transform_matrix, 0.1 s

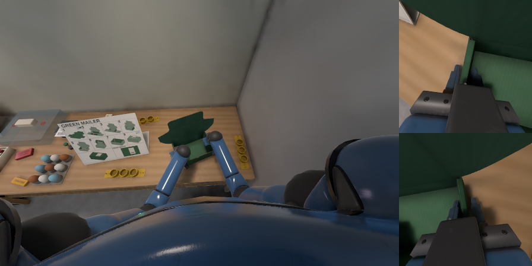R 533 -133 36, 41 8 -91, 26 -96 4, 27. L 465 97 25, 34 30 -89, 29 -94 -21, 27. Base. Camera 94 -10 868, 52 -8 -85, -15 -99 0
right matrix: 0.873 0.261 0.413 0.533 0.252 -0.965 0.076 -0.133 0.418 0.037 -0.908 0.036; gripper: 0.027
left matrix: 0.894 0.289 0.342 0.465 0.186 -0.935 0.302 0.097 0.407 -0.206 -0.890 0.025; gripper: 0.027
base: 0.000 0.000 0.000

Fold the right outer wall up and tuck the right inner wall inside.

right matrix: 0.869 0.260 0.422 0.536 0.260 -0.964 0.058 -0.135 0.421 0.059 -0.905 0.036
left matrix: 0.888 0.285 0.361 0.466 0.174 -0.935 0.310 0.100 0.426 -0.212 -0.880 0.014; gripper: 0.026
